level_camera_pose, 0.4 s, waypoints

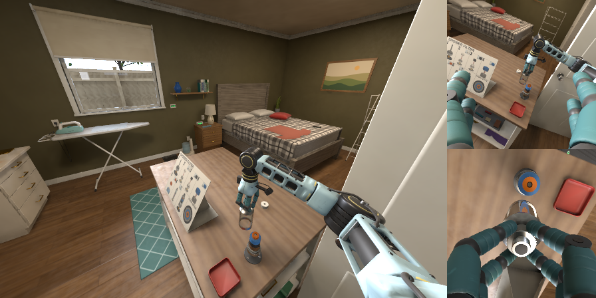R 99 468 463, 0 100 -1, -62 -1 -79, 9, tips 19 -12 131, 19 13 130, -19 13 130, -19 -13 130. L -304 136 124, 61 27 75, 79 -28 -55, 112, tips 19 66 131, 19 -66 131, -19 -66 131, -19 66 131. Base. Camera 1517, 0 42 91, 100 0 0
R525617366500600499438499421009t500500500i500500500m500500500r500500500 L424534281561527575579472445112t500500500i500500500m500500500r500500500 B500500500

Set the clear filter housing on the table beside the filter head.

R520632372500600500401500513000t499504498i501492497m501493497r501508497 L424534281561527575579473445112
